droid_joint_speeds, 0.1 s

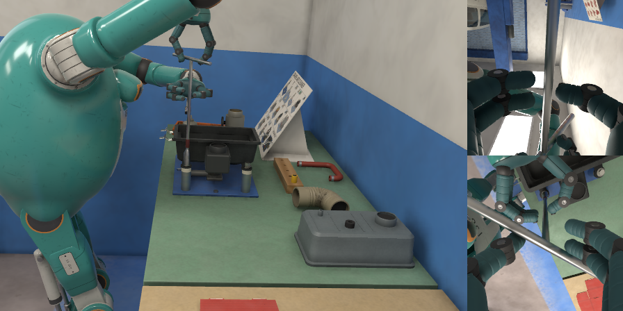R joints 122 61 -72 113 -54 96 -64, 317 -94 390, 0 0 -100, 84 -54 0, 40, tips 0 -29 145, 12 28 147, -12 28 146. L joints 60 45 -58 114 -30 32 10, 311 -102 289, -28 -96 1, 96 -28 1, 18, tips 0 18 129, 12 -17 130, -12 -17 131. Torso joints 486. Base. Camera -34 -1387 572, 34 89 -32, 94 -33 7

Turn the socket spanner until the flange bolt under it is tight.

[0.40, 0.09, -0.50, 0.01, 0.16, -0.24, 2.04, 0.69, 0.000, 0.000, 0.000, 0.000, 0.000, 0.000, 0.000, 0.000, 0.000, 0.01, 0.02, 0.00, 0.03, -0.01, -0.02, 0.01, 0.86, 0.000, 0.000, 0.000, 0.000, 0.000, 0.000, 0.000, 0.000, 0.000, -0.003, 0.000, 0.000, 0.00]
